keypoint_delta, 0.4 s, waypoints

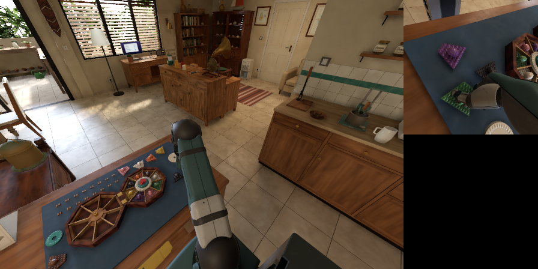R -102 775 660, 32 81 48, -41 58 -70, 0, tips 55 44 117, 20 45 119, 5 40 64. Base. Camera 1650, 0 61 79, 100 0 0

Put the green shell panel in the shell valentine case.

R500500500t493497503i500502500m500500500 B500500500
